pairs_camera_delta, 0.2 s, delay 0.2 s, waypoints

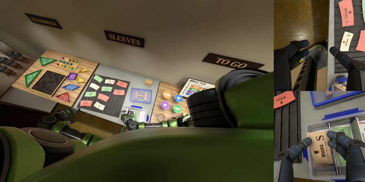R -84 198 869, 2 -20 98, 96 27 3, 33, tips 0 -25 145, 12 25 147, -12 25 147. L -474 196 720, -15 36 92, 41 -83 39, 45, tips 0 32 145, 12 -31 146, -12 -30 147. Base. Camera 954, 0 -41 -91

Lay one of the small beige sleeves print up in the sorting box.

R: position x=+1 y=+5 z=+9 rotation rx=-0.1 ry=-0.1 rz=+0.0 grip=+3 thumb thumb_x=+0 thumb_y=-2 thumb_z=+0 index index_x=+0 index_y=+2 index_z=-1 middle middle_x=+0 middle_y=+1 middle_z=+0 | L: position x=-1 y=+0 z=+0 rotation rx=+0.0 ry=+0.2 rz=+0.4 grip=+1 thumb thumb_x=+0 thumb_y=+1 thumb_z=+0 index index_x=+0 index_y=+0 index_z=+0 middle middle_x=+0 middle_y=+0 middle_z=+0 | base forward=+0 left=-1 turn_left=+0.0
